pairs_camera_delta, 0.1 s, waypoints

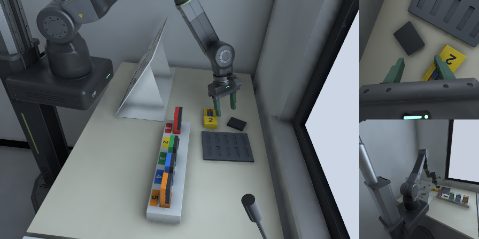R 177 -38 1032, 17 83 53, -85 39 -35, 61. Base. Camera 675, 5 -77 -64

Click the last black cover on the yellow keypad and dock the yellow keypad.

position x=+33 y=+21 z=-6 rotation rx=-9.1 ry=-11.9 rz=-16.3 | base forward=+0 left=+0 turn_left=+0.0
